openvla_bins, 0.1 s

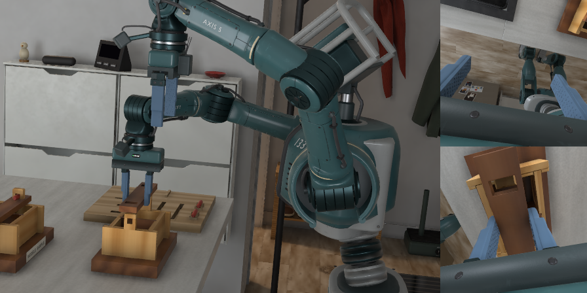R -192 120 1683, -7 98 21, -99 -9 11, 39. L -104 -59 1355, -7 98 21, 12 -20 97, 110. Base. Camera 1545, 7 -98 -21

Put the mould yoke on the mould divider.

128 130 129 128 128 128 3 128 128 128 128 128 128 255 128 128 128
